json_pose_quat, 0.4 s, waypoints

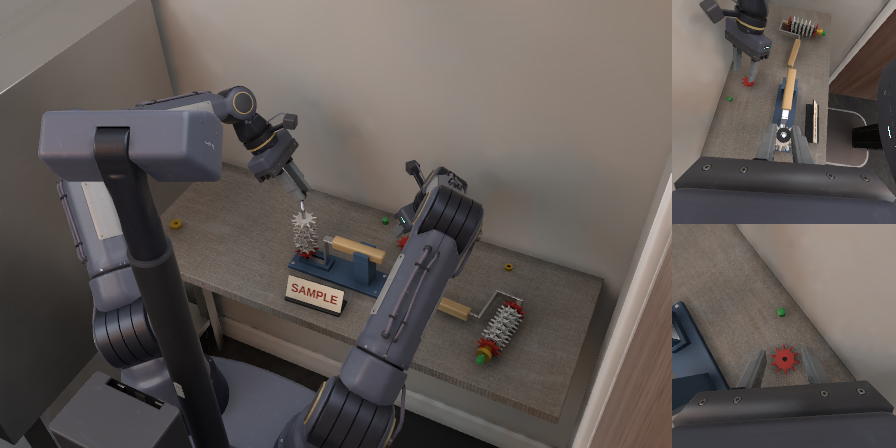R 656 -49 58, 25 43 -87, 87 -50 0, 50. L 512 134 215, 4 -57 -82, -100 -8 1, 20. Base. Camera -430 -478 1192, 63 36 -69, 46 -89 -4
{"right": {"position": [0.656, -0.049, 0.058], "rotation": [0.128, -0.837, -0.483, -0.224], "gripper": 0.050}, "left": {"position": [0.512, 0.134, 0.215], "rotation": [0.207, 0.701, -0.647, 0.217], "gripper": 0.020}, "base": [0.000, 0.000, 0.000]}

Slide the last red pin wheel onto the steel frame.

{"left": {"position": [0.512, 0.135, 0.211], "gripper": 0.000}}
